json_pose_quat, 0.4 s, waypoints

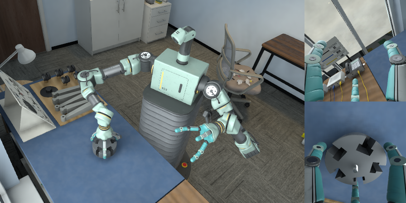R 480 -195 37, -1 0 -100, 92 -39 -1, 142, tips 0 -82 146, 71 41 147, -71 41 146. L 477 249 366, 88 -47 -8, -47 -88 -4, 142, tips 0 82 147, 71 -41 147, -71 -41 147. Base. Camera 1186 342 1172, -69 -29 -66, -48 87 12
{"right": {"position": [0.480, -0.195, 0.037], "rotation": [0.003, -0.835, -0.550, 0.003], "gripper": 0.142, "thumb": [0.000, -0.082, 0.146], "index": [0.071, 0.041, 0.147], "middle": [-0.071, 0.041, 0.146]}, "left": {"position": [0.477, 0.249, 0.366], "rotation": [0.152, 0.708, -0.191, 0.662], "gripper": 0.142, "thumb": [0.000, 0.082, 0.147], "index": [0.071, -0.041, 0.147], "middle": [-0.071, -0.041, 0.147]}, "base": [0.000, 0.000, 0.000]}

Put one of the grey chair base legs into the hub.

{"right": {"position": [0.481, -0.195, 0.097], "thumb": [0.000, -0.082, 0.147], "index": [0.072, 0.041, 0.147], "middle": [-0.071, 0.041, 0.147]}}
